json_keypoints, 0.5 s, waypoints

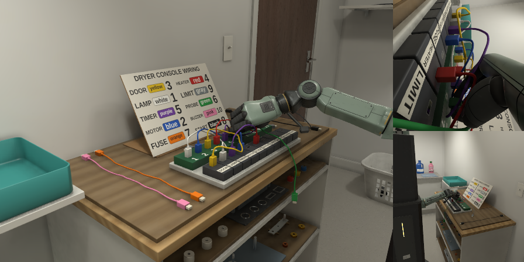R 229 -600 923, -1 -77 -64, 95 -20 23, 3, tips 15 40 148, 22 73 150, 8 51 82, -13 49 75. Base. Camera 1099 -76 1267, -74 -59 -32, -62 79 0
{"arm": {"points": [230.2, -507.9, 999.6, 218.0, -598.1, 920.5, 240.1, -602.7, 925.8], "thumb": [14.8, 39.8, 147.8], "index": [21.5, 72.8, 149.8], "middle": [8.4, 51.4, 82.0], "ring": [-13.3, 49.3, 75.0]}, "base": [0.0, 0.0, 0.000]}

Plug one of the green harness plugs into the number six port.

{"arm": {"points": [231.6, -499.2, 1012.5, 213.3, -587.6, 931.6, 246.5, -594.8, 939.4], "thumb": [22.9, 31.7, 149.0], "index": [20.1, 80.0, 150.6], "middle": [7.9, 52.0, 88.2], "ring": [-13.3, 48.3, 80.0]}, "base": [0.1, 0.0, 0.000]}
